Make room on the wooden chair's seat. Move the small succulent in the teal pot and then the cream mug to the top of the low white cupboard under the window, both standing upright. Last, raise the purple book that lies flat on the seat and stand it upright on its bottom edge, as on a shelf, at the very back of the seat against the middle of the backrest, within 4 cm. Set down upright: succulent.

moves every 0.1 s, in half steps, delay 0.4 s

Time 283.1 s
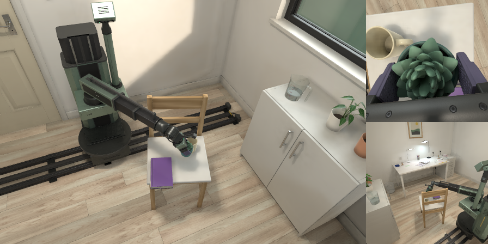C547 R526812487550586509517500401082e481771497

R500444500e497458501
R498446499e497456501
R497446501e497458501
R499446502e497458501
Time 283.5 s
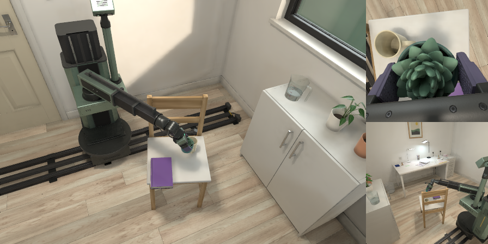C547 R526802487551586509517500401082e481761497

R500446500e498458499
R500446500e498456499
R500446500e498458499
R500444500e497458501
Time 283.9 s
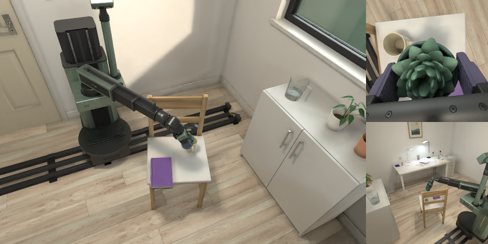C547 R526792487550586509517500401082e481751497

R500444500e498458499
R500444500e497458501
R500444500e498456499
R498446499e498458499
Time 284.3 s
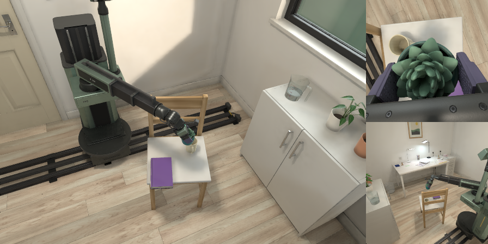C547 R526782487550586509517500401082e481741497

R498448499e498458499
R500444500e497458501
R500444500e497458501
R500446500e497458501
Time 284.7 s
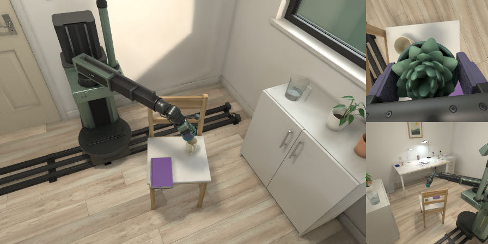C547 R526772487551586509517500401082e481731497

R500448500e499456502
R499454502e502458501
R497462501e504460501
R500472500e500472500
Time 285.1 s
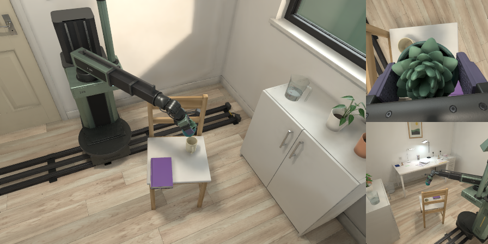C547 R526762487550586509517500401082e481721497

R500482500e500484500
R500492500
hold
hold
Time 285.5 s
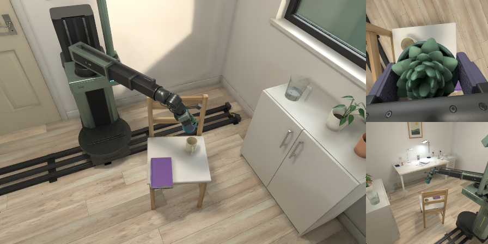C547 R526753487549587508517500401082e482712497

hold
R518498489500486500500
R536498478500474500500
R545500472500470500500
R542500473500470500500
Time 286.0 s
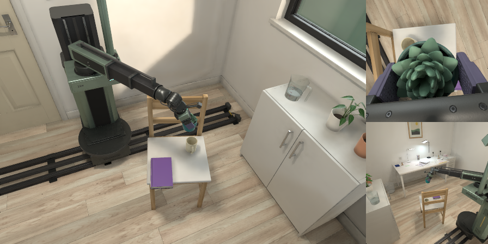C547 R526752487549587508517500401082e482709497

R538500472500470500500
R536500472501470498500
R536498472501470498500
R535500469500470500500
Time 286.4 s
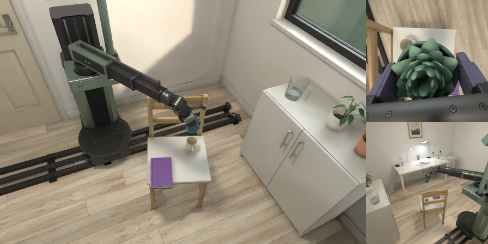C547 R532752484547587515529500404082e490709490

R531500468498470499500
R529500469500472500500
R517500480500484500500
hold
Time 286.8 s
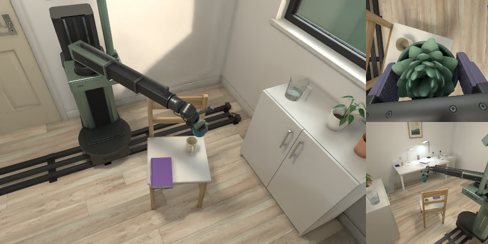C547 R541752477542587527554500416082e501709479

R498498499501500498500
hold
R500500500
hold
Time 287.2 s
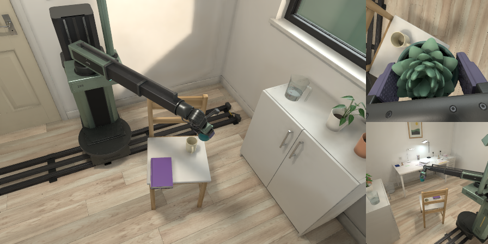C547 R547752471536587534569500427082e510709469

B500504500
B500509500
B500516500
B499523500
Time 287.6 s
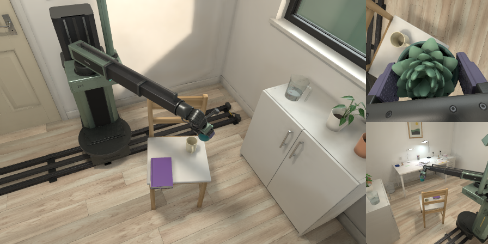C547 R547751471536587534569500427082e510709469

B499529500
B500535500
B500541500
B500546500
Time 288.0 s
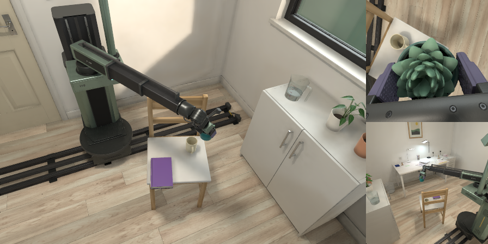C547 R551751472536587534569500427082e513709471

B500550500
B500555500
B500559500
B500563500
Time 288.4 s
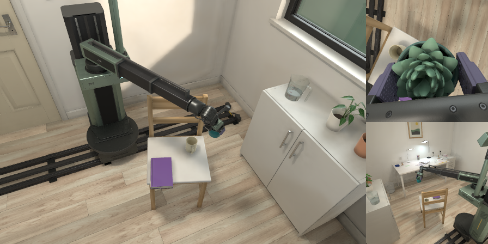C547 R564751478536587534569500427082e527709477

B499565500
B499568500
B500570500
B500571500
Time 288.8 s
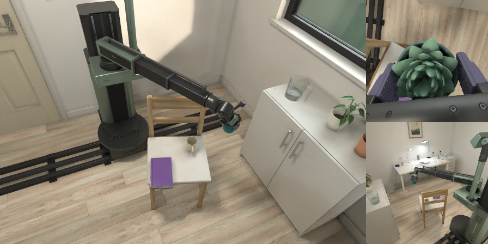C547 R587752488536587534569500427082e549709487

R499500502500498500500 B500571500
B500571500
R500500500 B500570500
B499569500
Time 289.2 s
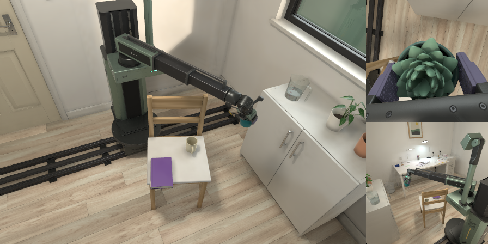C547 R614752500536587534569500427082e576709499

B499567500
B500565500
B500562500
B500558500
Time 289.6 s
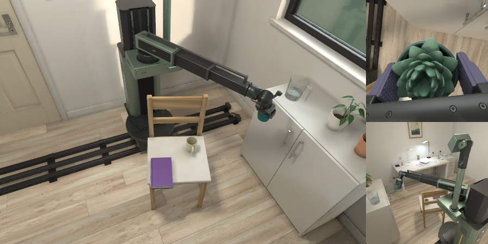C547 R640752512536587534569500428082e606709512

B500553500
B500549500
B500544500
B500539500
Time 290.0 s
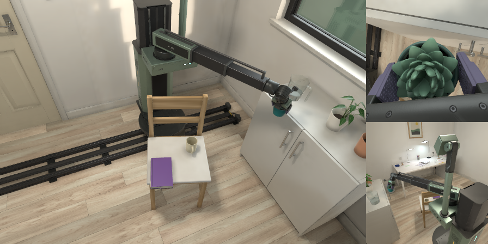C547 R670752525536587534569500428082e632709523

B499533500
B499527500
B501521500
B501514500
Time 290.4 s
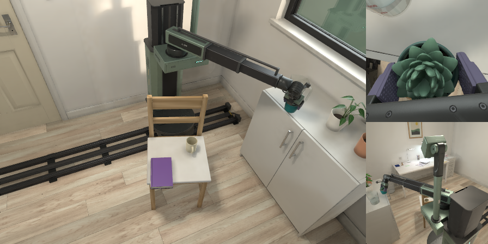C547 R690752534536587534569500428082e652709532

B499508500
hold
hold
hold
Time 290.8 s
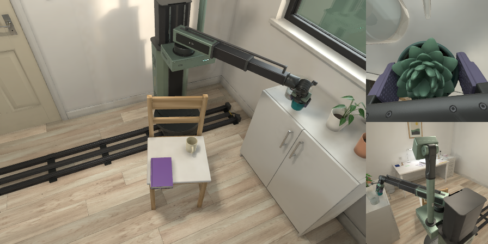C547 R701752539536587534569500428082e664709537

hold
hold
R500498500
hold
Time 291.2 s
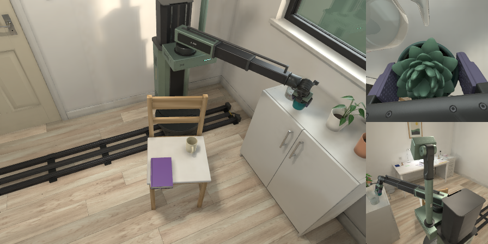C547 R703752540536587534569500428082e666709538

R500500500
R498502499
R498504499
R500506500
R500506500
R500506500
R500508500
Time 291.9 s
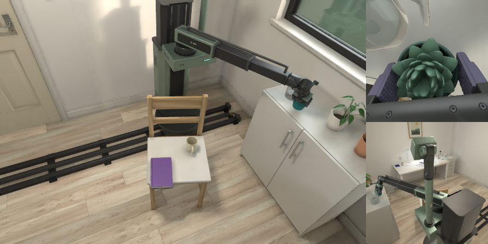C547 R703752540536587534569500428082e666709538

R500508500
R500508500e498510499
R498508499e498510499
R498510499e498512499
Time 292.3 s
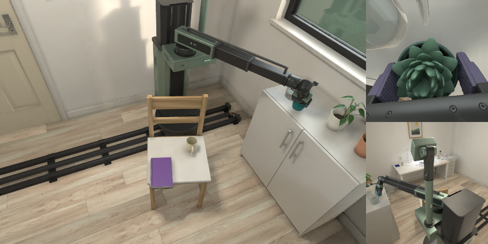C547 R703753540536587534569500428082e666711538

R500510500e500512500
R500508500e500510500
R500508500e500510500
R498508499e500510500
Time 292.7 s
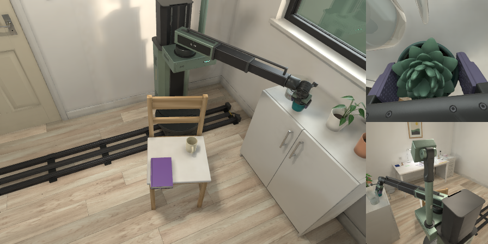C547 R703755540536587534569500428082e666713538

R500506500e500508500
R500504500e500506500
R500498500e499498502
Re499498502
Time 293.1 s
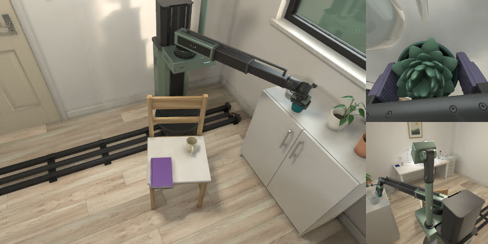C547 R703757540536587534569500428082e666715538

hold
hold
hold
R500500500500500500514
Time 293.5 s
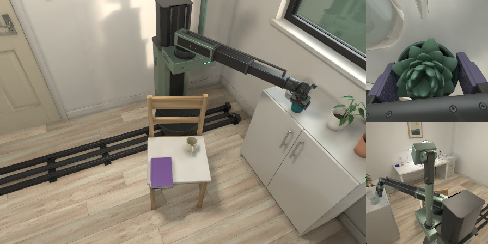C547 R703758540536587535569500428082e666716538

hold
hold
hold
hold
hold
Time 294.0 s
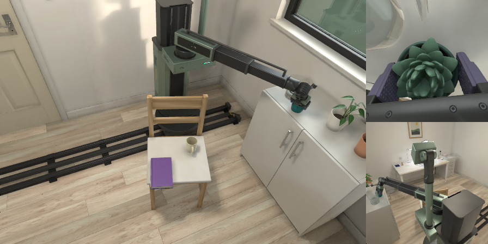C547 R703758540536587534569500428082e666715538

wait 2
R500498500
R500486500e498486499
R500468500e498470499
R500452500e496458499
R500446500e497456497
R500446500e497456497
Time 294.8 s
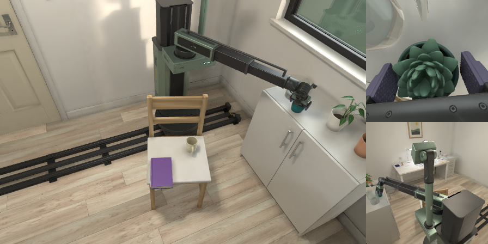C547 R703758540536587534569500428094e666715538

R500450500e498456499
R500460500e501458503
R500478500e501476503
hold
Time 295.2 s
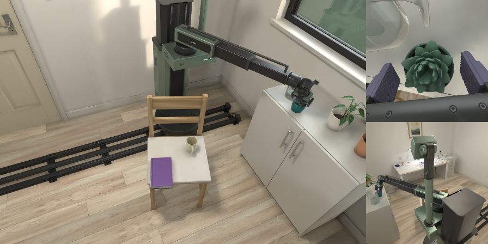C547 R703750540536586535569500428094e665707538

R500502500
hold
hold
B500499500
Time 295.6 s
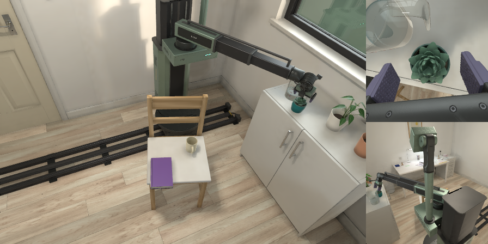C547 R703741540536587534569500428094e666699538

B500496500
B500491500
B500484500
B500478500
B501473500
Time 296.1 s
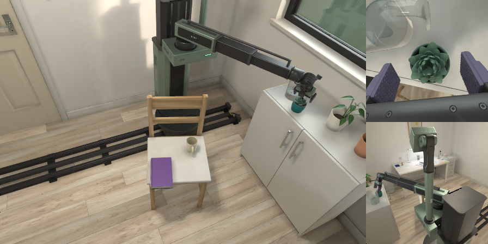C547 R703741540536587534569500428094e666699538

B501468500
B500463500
B500458500
B500454500
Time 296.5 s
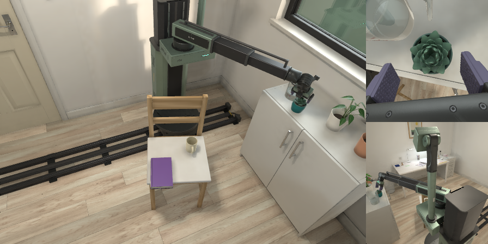C547 R697741537536587534569500428094e660699536

B500450500
B500446500
B500442500
B500439500
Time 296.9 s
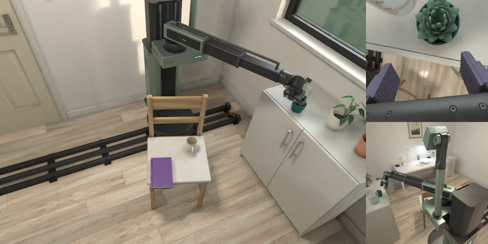C547 R683741531536587534569500428094e645699529

B501436500
B501433500
B500431499
B500430499
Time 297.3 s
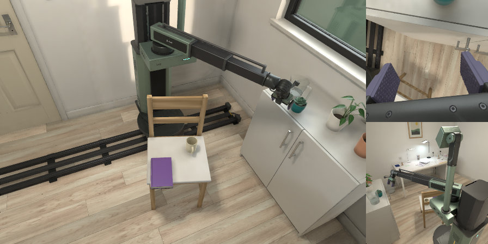C547 R661741521536587534569500428094e623699519

B500428500
B500428500
B501427500
B501428500
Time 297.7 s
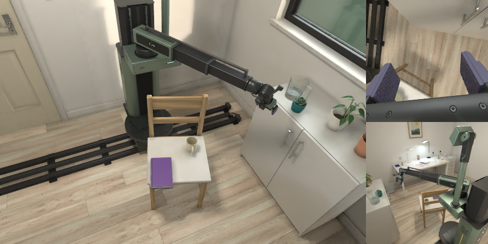C547 R634741509536587534569500428094e596699507

B500428500
B500429500
B500431500
B501433500
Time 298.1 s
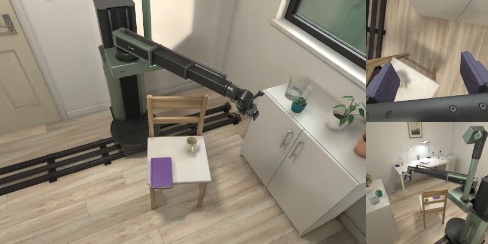C547 R608741497536587534569500428094e567699494

B501435500
B500438500
B500441500
B500445500
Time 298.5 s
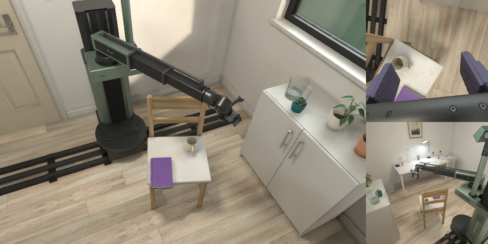C547 R575741483536587534569500428094e538699481

B500449500
B501453500
B501457500
B500462500
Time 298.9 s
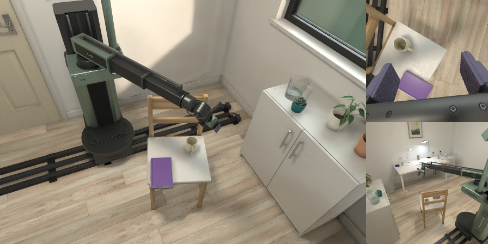C547 R550741472536587534569500428094e512699470

B500467500
B500472500
B500477500
B500483500
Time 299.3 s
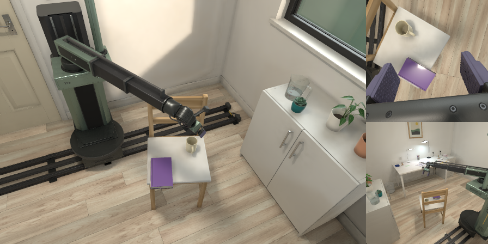C547 R532741464536587534569500428094e493699461

B500489500
B500494500
hold
hold
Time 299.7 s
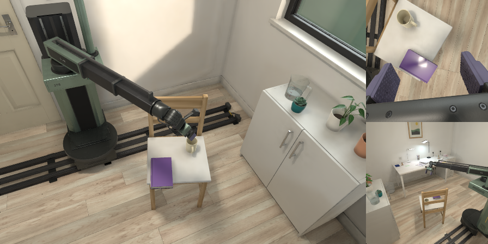C547 R518741458536587534569500428094e481699456

R502500507
R510500541500496500500
R518500575500492500500
R524500591502490501500
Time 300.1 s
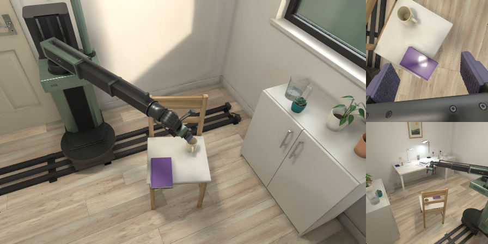C547 R516741456536587534569500428094e478699455

R525500592502490501500
R527500593502490501500
R527498593503490499500
R527498593503490499500
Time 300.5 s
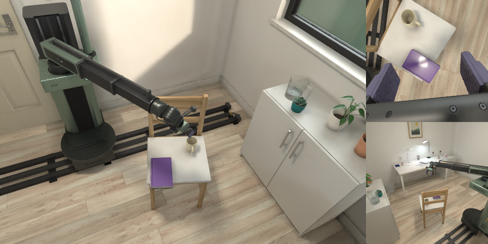C547 R518741465535587535571500430094e480699462

R527496593503492497500
R525496592503492497500
R523496587503490497500
R514498555
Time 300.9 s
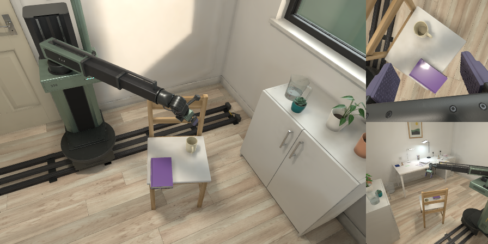C547 R524741486532586539577501436094e486699479

hold
hold
hold
hold
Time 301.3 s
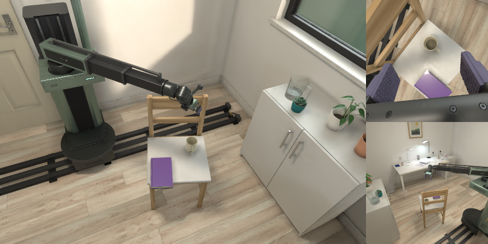C547 R528740504531585542580500440094e491699495

R500504500
R500510500e500510500
R500518500e500518500
R500526500e500526500
R500534500e500534500
